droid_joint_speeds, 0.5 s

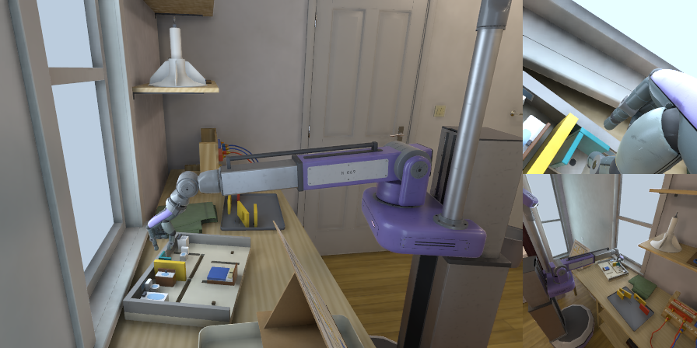R joints -11 85 215 -5 -54 14, 819 162 921, -10 4 -99, 99 0 -10, 12, tips 15 26 122, 15 69 123, 6 36 86, -9 31 78, -19 33 70. Torso joints 692. Base. Camera 424 1068 1471, 8 -95 -30, -100 -9 1

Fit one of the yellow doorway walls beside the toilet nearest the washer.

[0.00, 0.00, -0.001, 0.00, 0.00, 0.00, 0.40, 0.000, -0.051, 0.003, 0.010, 0.055, -0.004, -0.003, 0.072, 0.065, 0.000, 0.000, 0.000, 0.000, 0.000, 0.000, 0.000, 0.000, 0.000, 0.000]
